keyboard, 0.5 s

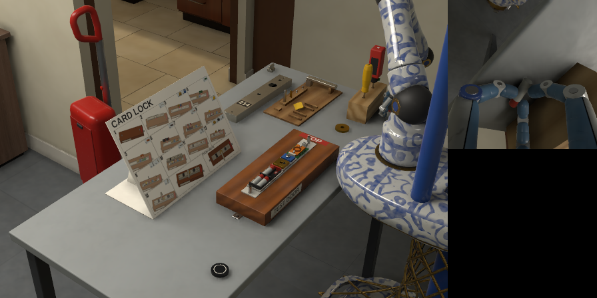R 577 1144 1896, -29 95 11, -89 -31 34, 17, tips 0 -16 133, 15 9 133, -14 9 134. Base. Camera 1151, 0 56 83, 100 0 0

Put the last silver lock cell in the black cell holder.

> x17 index -5 -3 0 middle 5 -3 1
